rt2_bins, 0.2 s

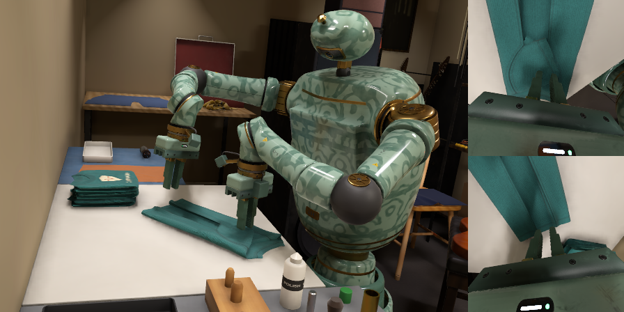R 543 -116 77, 13 3 -99, 96 26 13, 16. L 432 84 36, 1 0 -100, -97 -26 -1, 16. Base. Camera 975 939 443, -49 -84 -24, -87 48 9

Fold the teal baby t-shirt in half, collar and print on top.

0 128 128 128 128 128 128 218 128 131 136 128 128 128 217 128 128 128
